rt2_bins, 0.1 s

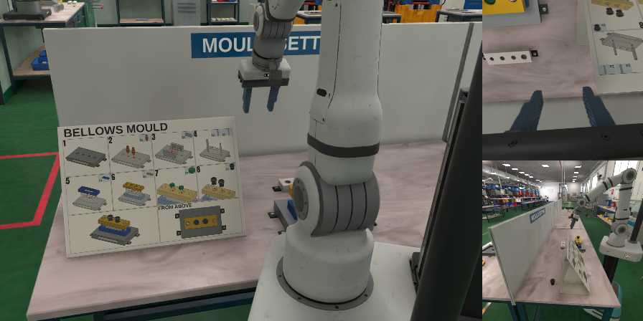R 254 -389 297, 16 -30 -94, 88 47 1, 52. Base. Camera 82 595 622, 19 -88 -43, -98 -22 2

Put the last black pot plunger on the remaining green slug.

0 142 130 138 131 130 122 135 128 128 128
